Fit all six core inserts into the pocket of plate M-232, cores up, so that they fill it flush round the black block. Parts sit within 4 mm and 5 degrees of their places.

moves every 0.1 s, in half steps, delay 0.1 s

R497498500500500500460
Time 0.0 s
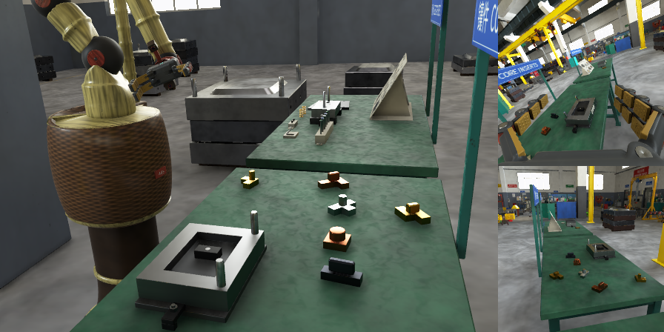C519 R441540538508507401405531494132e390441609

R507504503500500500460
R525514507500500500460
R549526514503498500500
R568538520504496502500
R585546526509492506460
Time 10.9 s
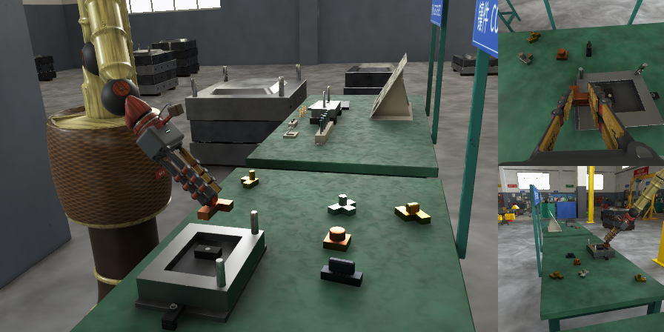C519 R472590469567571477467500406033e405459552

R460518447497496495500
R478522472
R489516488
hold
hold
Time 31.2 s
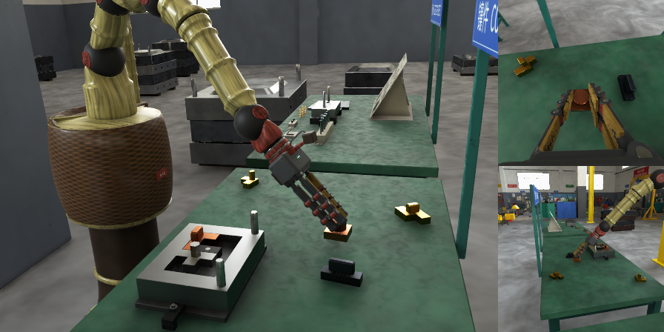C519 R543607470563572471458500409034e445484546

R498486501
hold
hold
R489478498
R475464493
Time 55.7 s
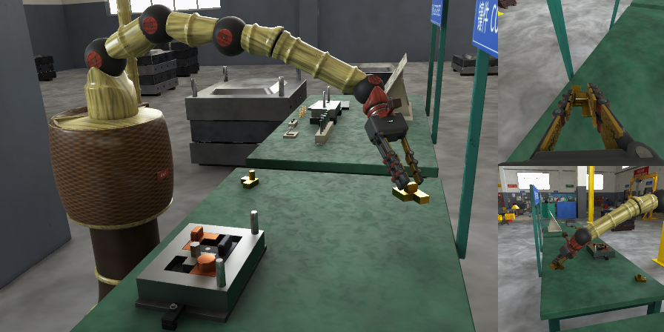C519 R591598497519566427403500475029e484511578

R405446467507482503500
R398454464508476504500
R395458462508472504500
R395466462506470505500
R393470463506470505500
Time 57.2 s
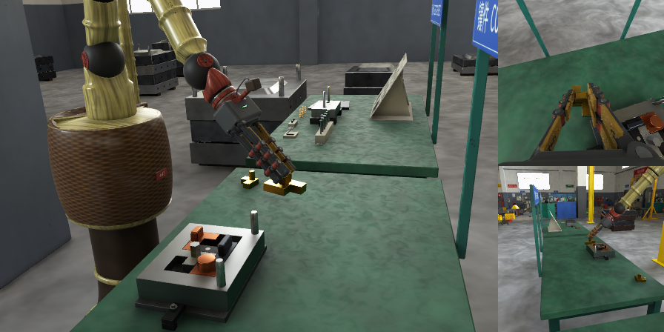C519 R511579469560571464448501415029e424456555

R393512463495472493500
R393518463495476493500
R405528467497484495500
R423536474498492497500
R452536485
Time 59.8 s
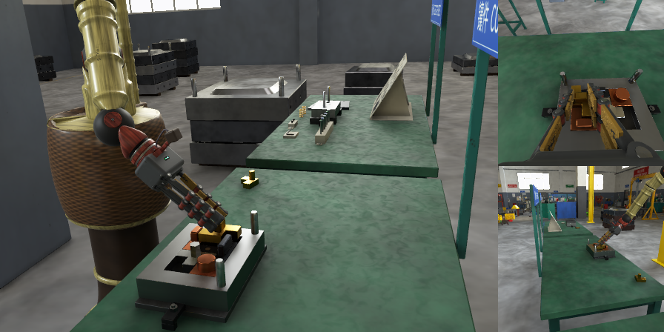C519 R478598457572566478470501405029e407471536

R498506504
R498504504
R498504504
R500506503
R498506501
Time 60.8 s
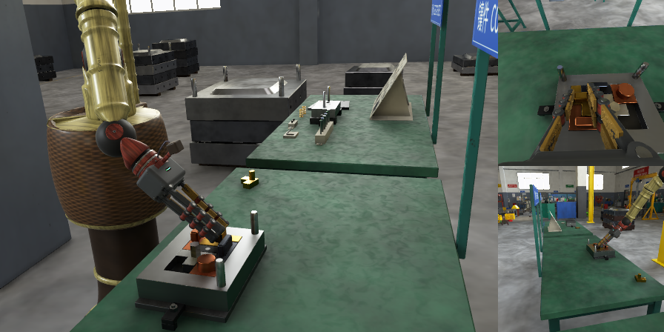C519 R478604457572566478470501405029e408475533

hold
hold
hold
hold
hold
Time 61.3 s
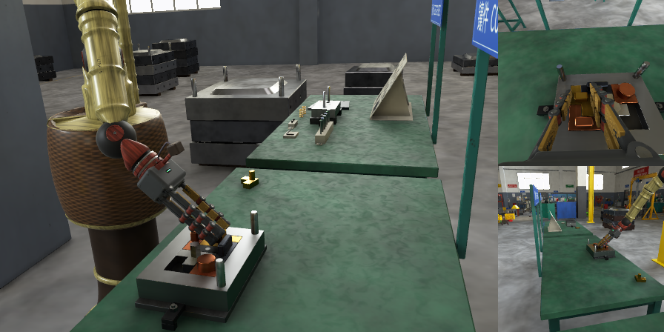C519 R478605457572566478470501405039e408475533

hold
R500476503
R500454507
R503444535500496500500
R507452571500490500523
R509468599500476500500
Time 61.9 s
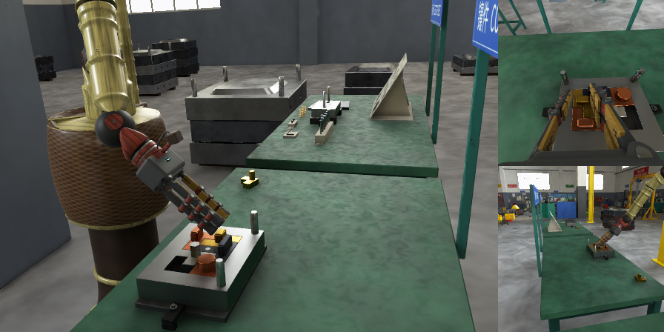C519 R478598459572566478470501404039e407470537

R511482612500464503500
R511494615501456504500
R513498611502450503500
R510500611502448503500
R510500611500448503500
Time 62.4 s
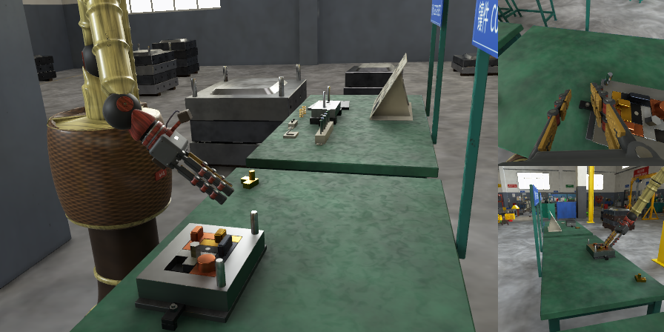C519 R481594487574568501501500400046e408462544

R508500612500450503500
R510502613501450504500
R510504611501448504500
R510504611500448503500
R509504609500450503500
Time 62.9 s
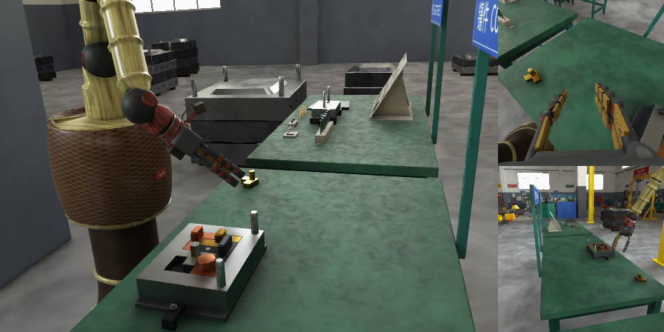C519 R483595515564570531544500410062e413460548

R510504611500450503500
R511508612500450503500
R511512612498454501500
R513514604498466501500
R513516591500478500500
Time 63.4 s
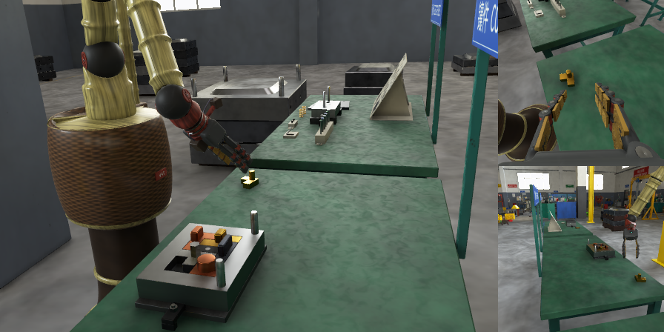C519 R486597543544572554578500437062e422460554

R510518566
R509516543
R506508518
hold
R498498501500500500500
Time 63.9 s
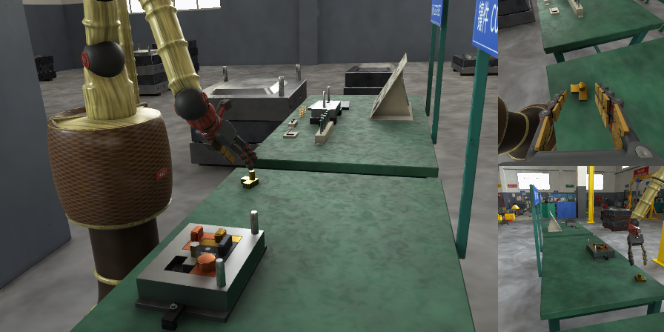C519 R489602559538572558584500445062e428461558

hold
R500498503500500500472
R506508513
R515520524500502500500
R522532534500504500500
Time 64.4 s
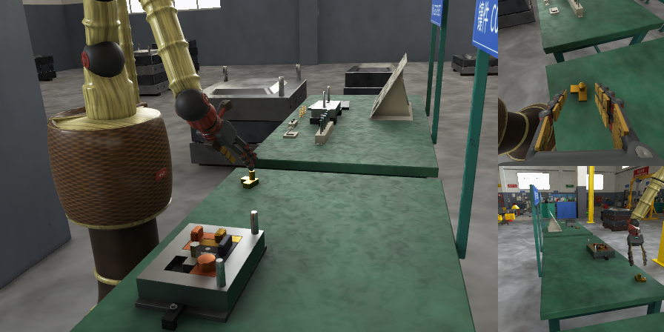C519 R490603559538572558584500445062e428461558

R524538537500504500500
R520534532
R515524524499502498460
R508516514499502498460
R504508509500502500466
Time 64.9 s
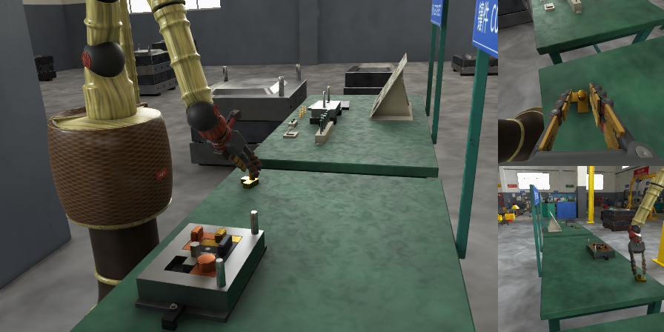C519 R495612567539572557582501443034e434467560

R501502504
hold
hold
hold
hold
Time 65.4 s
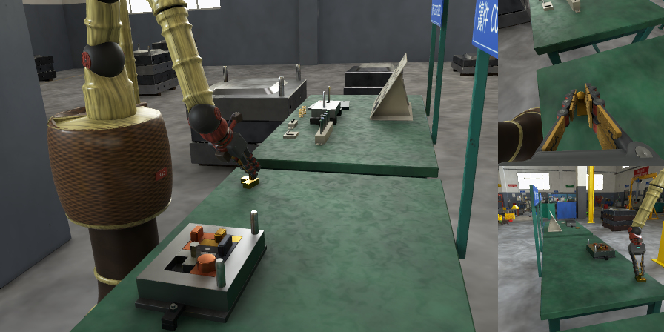C519 R496613568539572557582501443017e435468560

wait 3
R498490501
R498480501
R498464501
R497454502
R498452501
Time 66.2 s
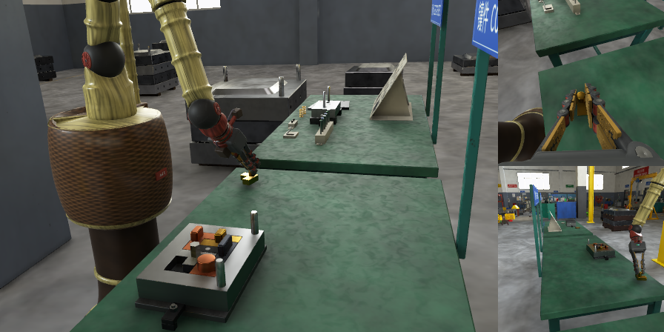C519 R496609569539573557582501442017e434466561

R498458501
R497476500
R499490498
hold
hold
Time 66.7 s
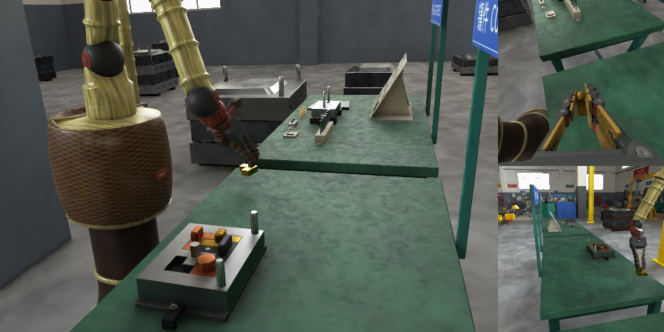C519 R496603568539572557582501443017e431461564

hold
hold
hold
R497496500
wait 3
R494482487
R490470468500504500500
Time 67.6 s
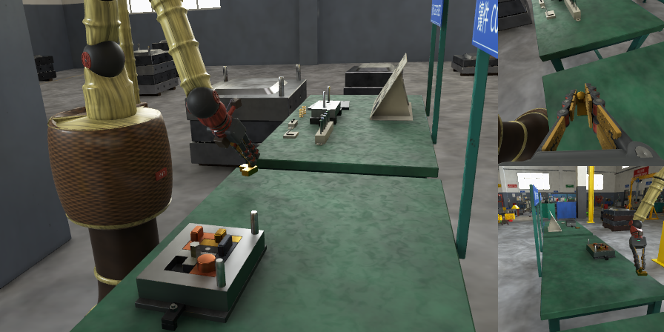C519 R496603568539572557582501443017e431461564

R483464441498512501500
R476468424497520502500
R475472413493532505500
R476478411493544507500
R478482417491550509500
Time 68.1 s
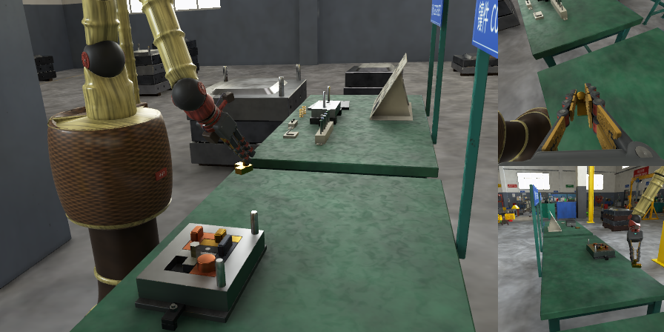C519 R492597555544574551575501434017e424455561

R478484425493552510500
R480484431494554509500
R481486432495554511500
R480488431497554510500
R481486428497554510500
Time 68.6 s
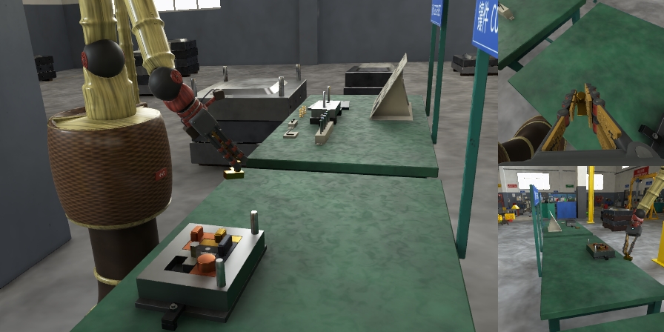C519 R487593532556581521534501406017e415449564

R480486431499554508500
R480486431499554506500
R480486431499554506500
R477488430499556506500
R479488429500556503500
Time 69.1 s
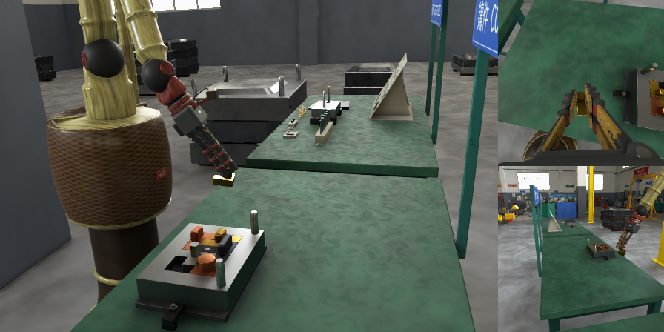C519 R482591513553584493486501401017e412446567

R479488432501556502500
R479486432500554500500
R479488432497554500500
R479488432496556498500
R479486432496556498500
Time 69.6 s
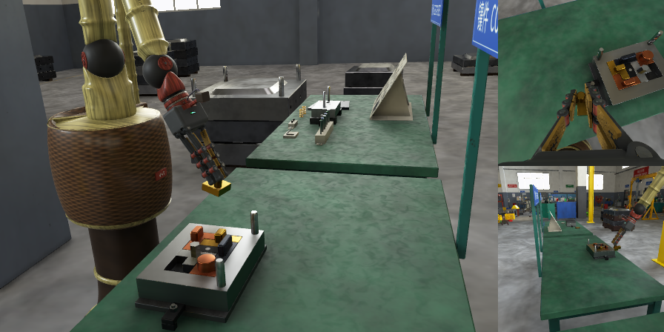C519 R477589494543585470441501419017e412445567

R479488432496554498500
R480488431493554497500
R480488433492556496500
R478488435490556497500
R478488435489554498500
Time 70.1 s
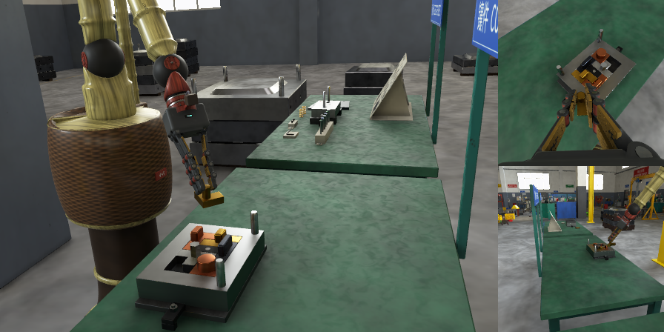C519 R472587475525583449410500457017e413451567

R480490433489554498500
R480490431489554498500
R479490429487552499500
R475492420486550500500
R473496414488546501500
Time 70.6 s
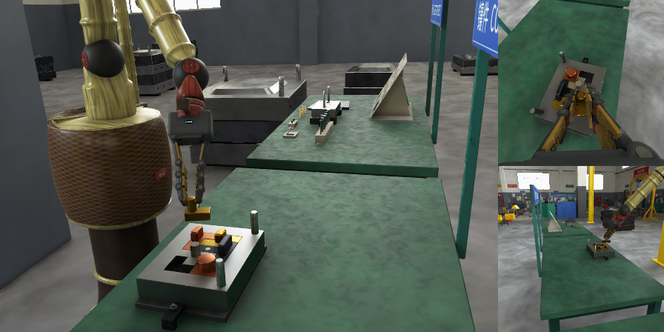C519 R466586458500578437400500500017e420462561

R473504414491534501500
R477512423494522502500
R484518450496510501500
R494520477496504501500
R498512497
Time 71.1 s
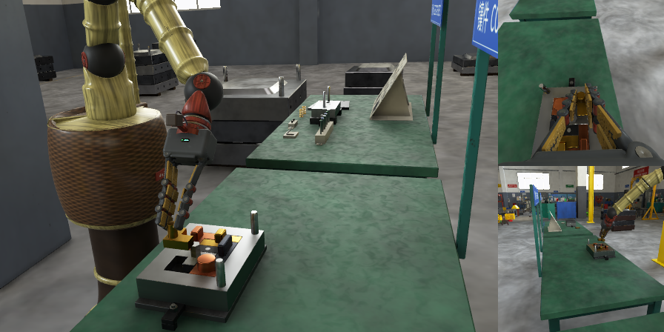C519 R460590435479573436405499531017e427473548

hold
hold
hold
hold
R497498502
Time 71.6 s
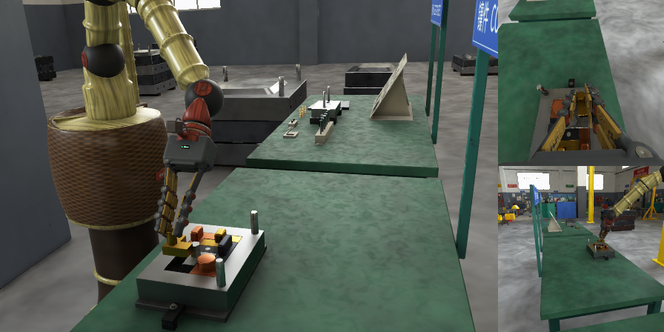C519 R460592434478572435405500531017e427476547

R498502504
R498506504
R498506504
R498506504
R498506504
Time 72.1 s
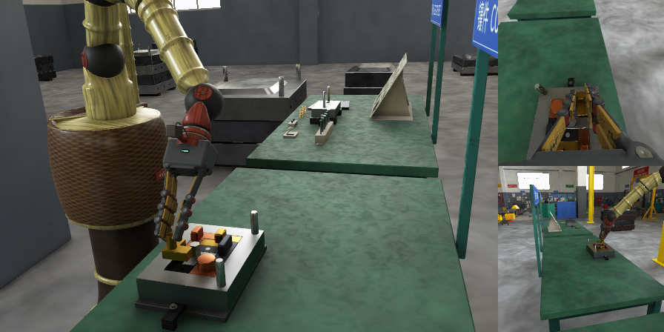C519 R460594434478572435405499531017e428477546

R500506503
R500506503
R500506503
R498506504
R498506504
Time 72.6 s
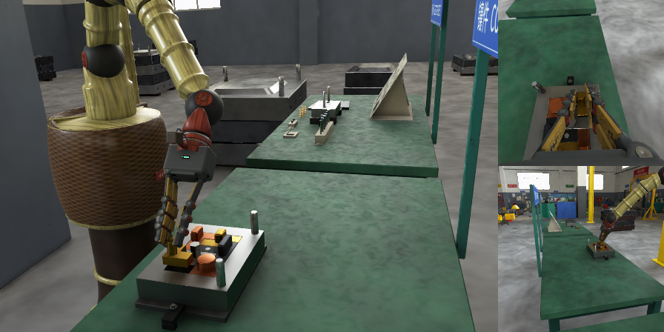C519 R460597434478573435405499531017e428479545

R498506504
R500506503
R501506504
R501506504
R498506504
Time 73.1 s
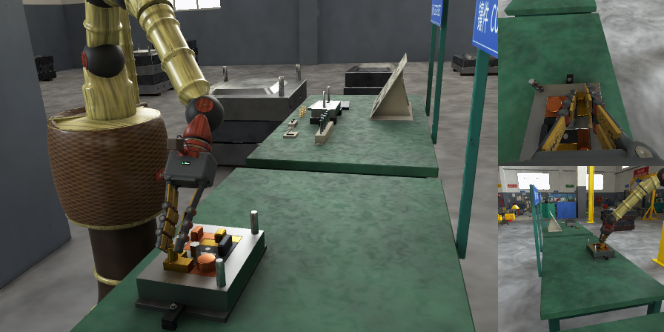C519 R460601434478573435405499531017e429481545

R497504502
R496504501
R497504502
R497504502
R497504502500500500510
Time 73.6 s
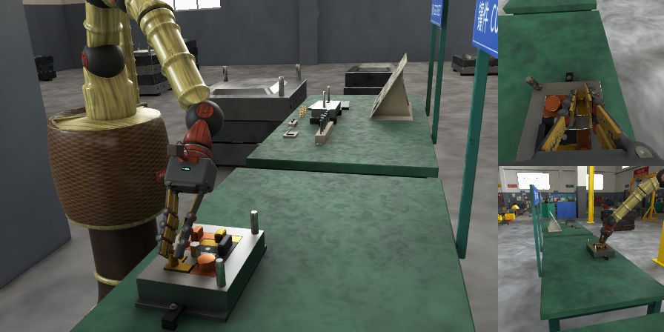C519 R459603434478573435405500532017e429483544

hold
hold
hold
hold
hold
